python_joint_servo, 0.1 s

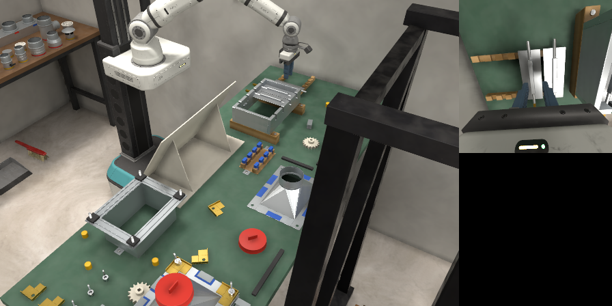R joints -24 51 70 0 59 19, 675 267 93, 1 0 -100, 8 -100 0, 28. Torso joints 532. Base. Camera 1487 -1244 1051, -46 61 -64, 80 60 -1
arm.servo_j([-0.411, 0.887, 1.228, -0.007, 1.024, 0.337])
arm.gripper.move(0.028)
torso.move(0.532)
base.move(0.000, 0.000, 0.000)

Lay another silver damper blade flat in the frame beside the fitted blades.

arm.servo_j([-0.423, 0.914, 1.229, -0.003, 0.993, 0.348])
